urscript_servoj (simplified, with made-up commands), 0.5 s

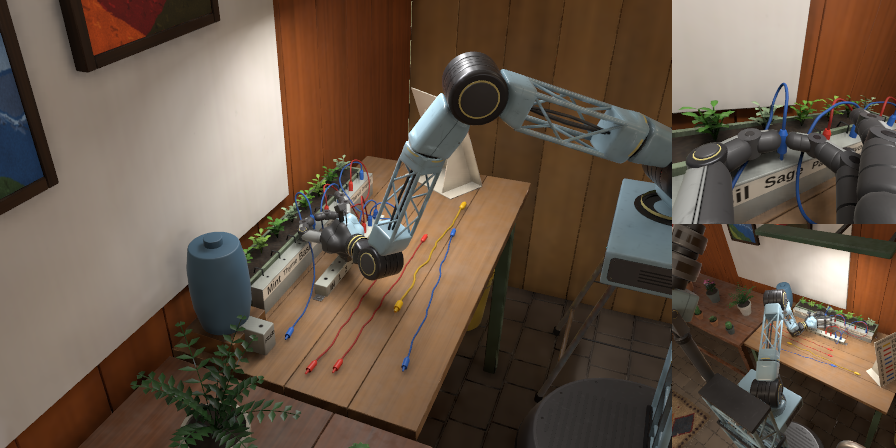R joints -28 63 -5 100 55 -75 76, 894 144 907, 90 -44 -2, -44 -90 5, 5, tips 0 -16 159, 30 95 176, 0 12 160, -30 95 176. Torso joints 509. Base. Camera 168 1403 1750, 40 -76 -51, -90 -44 -3
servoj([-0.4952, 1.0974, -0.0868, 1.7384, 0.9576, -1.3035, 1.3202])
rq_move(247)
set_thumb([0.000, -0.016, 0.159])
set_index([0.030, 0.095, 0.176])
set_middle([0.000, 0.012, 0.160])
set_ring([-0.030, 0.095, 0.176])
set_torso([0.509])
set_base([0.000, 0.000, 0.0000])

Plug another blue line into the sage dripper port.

servoj([-0.4957, 1.1054, -0.0853, 1.7348, 0.9584, -1.3036, 1.3213])
rq_move(255)
set_thumb([0.000, -0.002, 0.150])
set_index([0.030, 0.094, 0.176])
set_middle([0.000, -0.010, 0.145])
set_ring([-0.030, 0.096, 0.175])
